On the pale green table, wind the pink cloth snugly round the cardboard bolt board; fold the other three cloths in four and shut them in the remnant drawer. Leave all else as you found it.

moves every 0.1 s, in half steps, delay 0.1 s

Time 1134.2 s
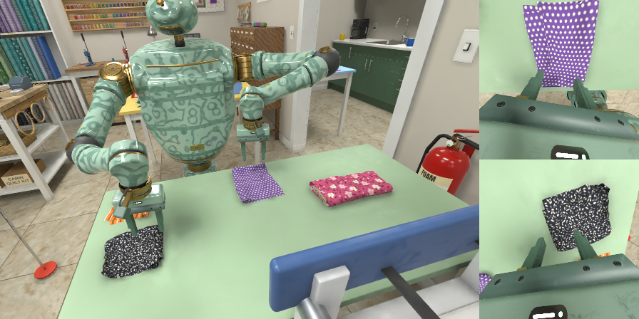C531 R438617359495600499403495476056e385579403 L511613437500600501400500502058e576535462

hold
hold
hold
R503526500500498500500
R506552501499496498500e515538518
R503554500500496497500e514538520
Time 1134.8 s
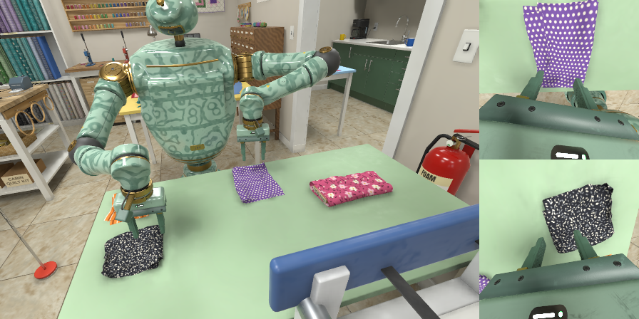C531 R439621359495600499403495475056e385580404 L511613437500600500400500502058e576535462

R503544500500496497500
R501534502
R500528503
R500520500
R500516500
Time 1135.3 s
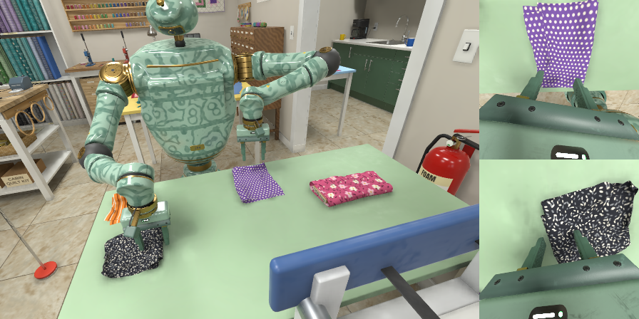C531 R439632359497600499404497473056e387587408 L511613437500600500400500502058e576535462

hold
hold
hold
R498500501500500503494
R496500501
R496500501498500501494
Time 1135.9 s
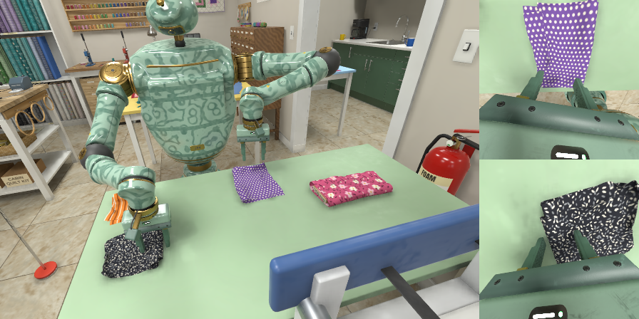C531 R439633359496600499404496473049e388588409 L511613437500600500400500502058e576535462

hold
R498500501501500502494
hold
R500500500500500500497
hold
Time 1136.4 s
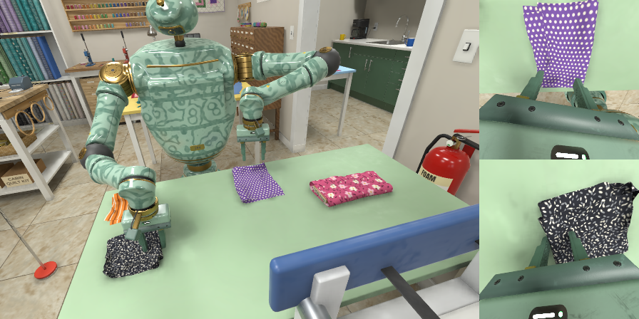C531 R439633359495600499404495473037e388588409 L511613437500600500400500502058e576535462

hold
hold
R494500499500500503494
R490502498
R492502499500500503494
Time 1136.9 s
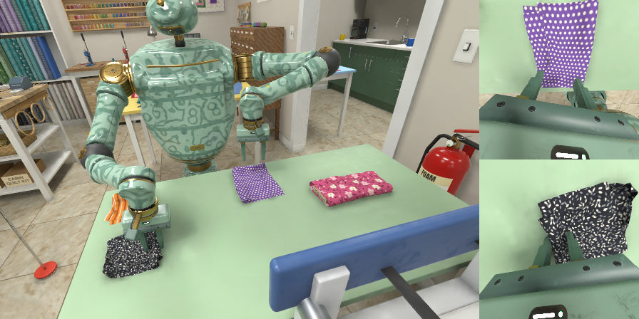C531 R438633359494600499404494473029e388588409 L511613437500600500400500502058e576535462

R494502499
R498502501500500500497
hold
hold
R497502500498500501494
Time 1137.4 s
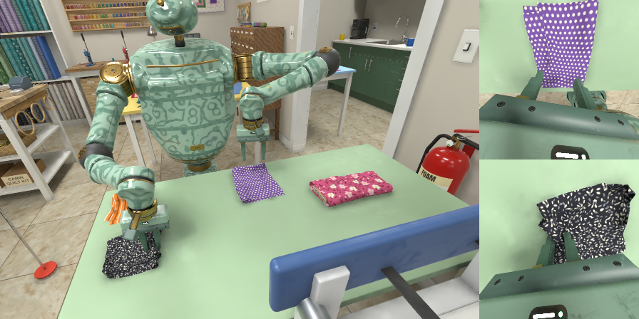C531 R437634359493600498404493473020e387588408 L511613437500600500400500502058e576535462

R494502499500500503500
R492502499500500503495
hold
R496502501500500500496
hold
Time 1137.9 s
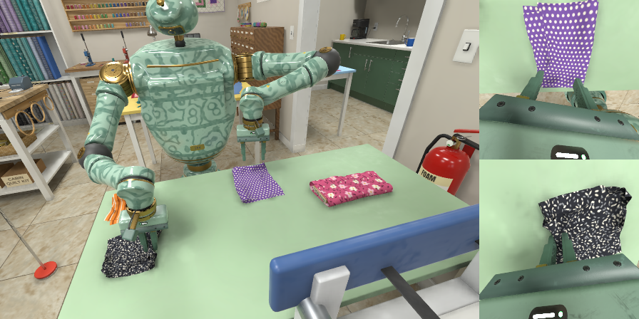C531 R436633358492600498404492473012e387587408 L511613437500600500400500502058e576535462

R498502501500500500496
hold
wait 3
R500502500501500502490
hold
R498502501500500500495
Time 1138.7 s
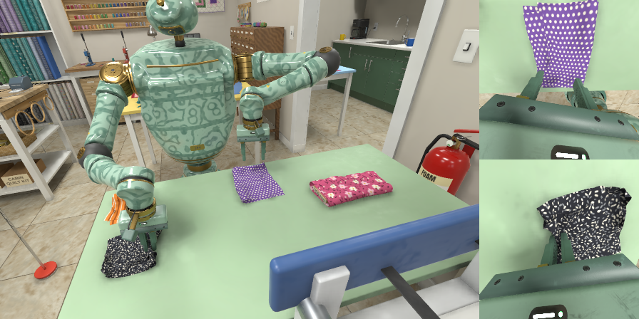C531 R436633358491600498404491473009e387587408 L511613437500600500400500502058e576535462

R498502501500500500495
R498502501500500500495
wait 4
R498490501
R496478501502500499500
R494472499500500497500
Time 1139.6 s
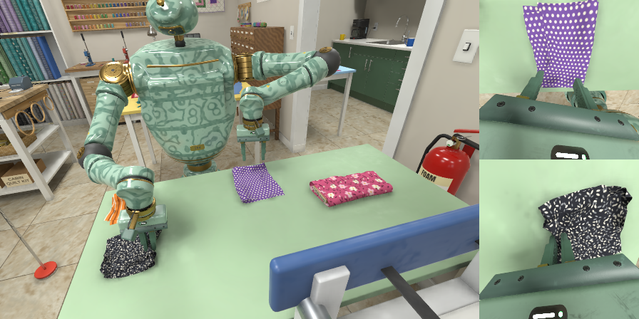C531 R436633358491600498404491473007e387587408 L511613437500600500400500502058e576535462

R492466496500500497500
R490462498
R486460499500500497500
R480456498
R476452499502502496500
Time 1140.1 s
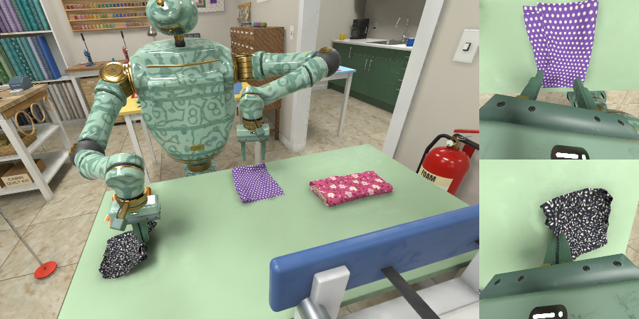C531 R433623358494600498404494473003e383583406 L511613437500600500400500502058e576535462

R476450502
R477448504502502496500
R481446508e464456488
R485446513500502497500
R487444521502502496500
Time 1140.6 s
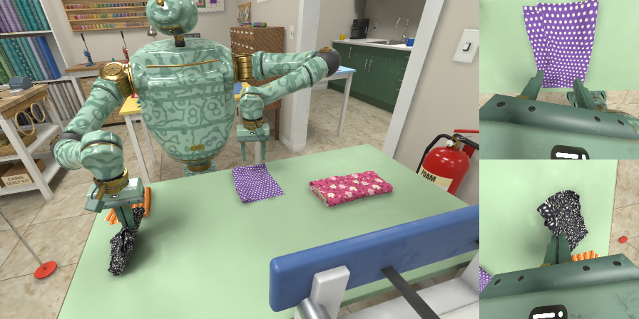C531 R427610358497600499403497474003e373574403 L511613437500600500400500502058e576535462

R485444528
R486442533502502499500
R488444536500502497500e462446498
R494466524e473462499
R496488508e492486499
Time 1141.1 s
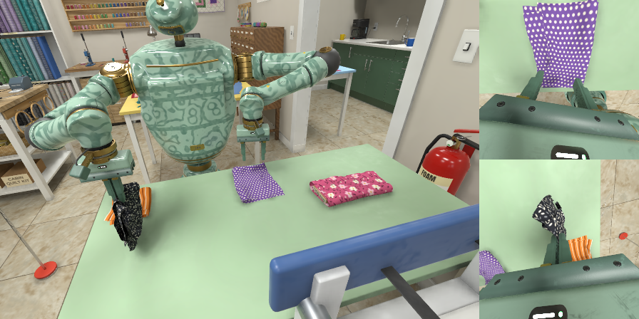C531 R423594366500600499403499476003e363561402 L511613437500600500400500502058e576535462

R500498500503500500500
hold
hold
hold
hold
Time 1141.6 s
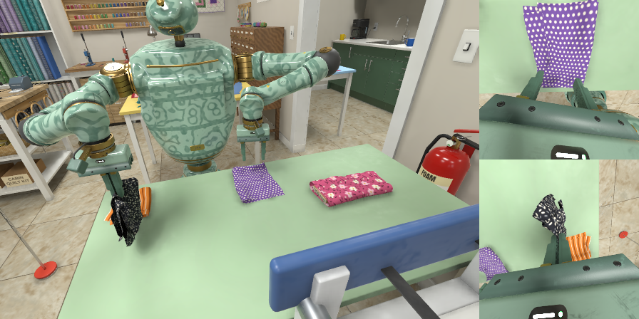C531 R422593367500600500403500476003e362559402 L511613437500600500400500502058e576535462

hold
hold
hold
hold
hold
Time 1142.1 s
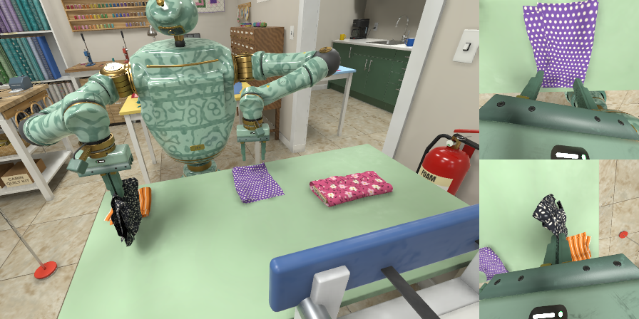C531 R422593367500600500403500476003e362559402 L511613437500600500400500502058e576535462

hold
hold
R500496503 L492498484496516498474
R500492503 L481498464492530494500
R498490501 L476500458491534492500
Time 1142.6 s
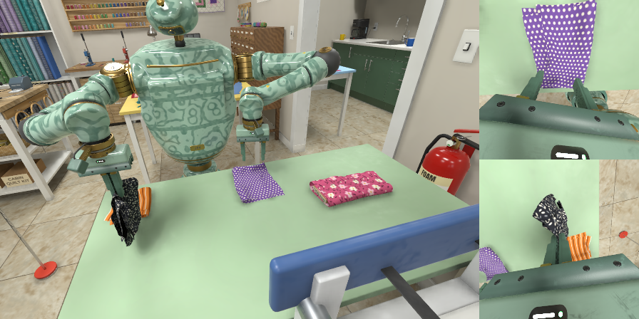C531 R423593367500600500403500476003e362559402 L511613436501600499400501507058e575535460

R498490501 L477500459491534495500
R500490503 L478498461491534495500
R501490504 L478498461489534493500
R498492504 L477498459489532493500
R498492504 L477498459491532495500
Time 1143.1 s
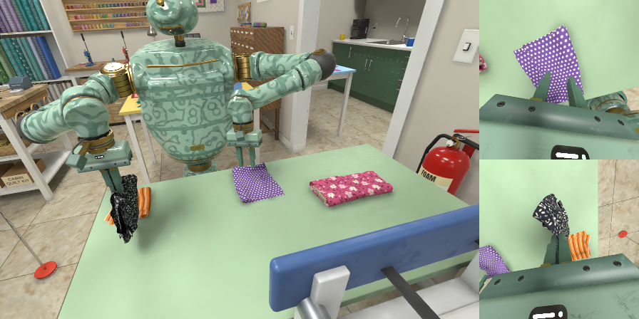C531 R423590368500600500403500476003e362557401 L504613424505599489408509538032e567535450

R500490503 L477498462491534495500
R500490503 L477500462489534493500
R500492503 L478500461490532490500
R500494503 L478500461491532489500
R500494503 L479502463493532488500
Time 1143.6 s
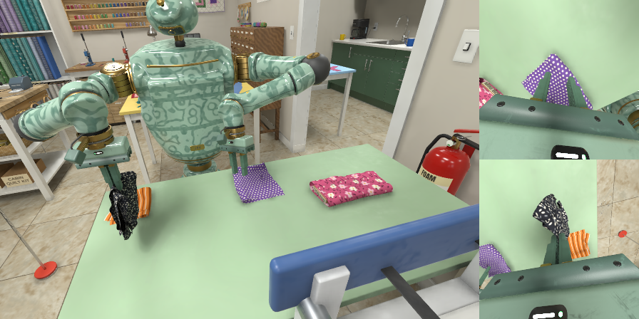C531 R422588368500600500403500476003e361555401 L498613413507597478425519564032e561537443

R501492504 L478504464491532486500
R501492504 L478504464490532488500
R501494504 L478506464490532488500
R503494503 L479506463491532486500
R503494503 L479506463491530486500
